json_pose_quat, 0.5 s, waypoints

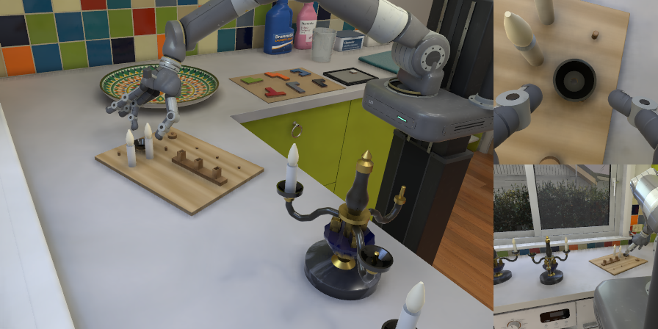R 755 -278 68, 47 28 -84, 57 -82 5, 66, tips 0 -46 176, 30 123 159, 0 43 178, -30 125 157. Camera 1015 836 609, -40 -76 -50, -90 44 5
{"arm": {"position": [0.755, -0.278, 0.068], "rotation": [0.062, -0.913, -0.295, -0.276], "gripper": 0.066, "thumb": [0.000, -0.046, 0.176], "index": [0.030, 0.123, 0.159], "middle": [0.000, 0.043, 0.178], "ring": [-0.030, 0.125, 0.157]}}

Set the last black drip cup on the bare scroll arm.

{"arm": {"position": [0.773, -0.268, 0.037], "rotation": [0.064, -0.912, -0.295, -0.278], "gripper": 0.065, "thumb": [0.000, -0.044, 0.176], "index": [0.030, 0.125, 0.156], "middle": [0.000, 0.041, 0.178], "ring": [-0.030, 0.126, 0.156]}}
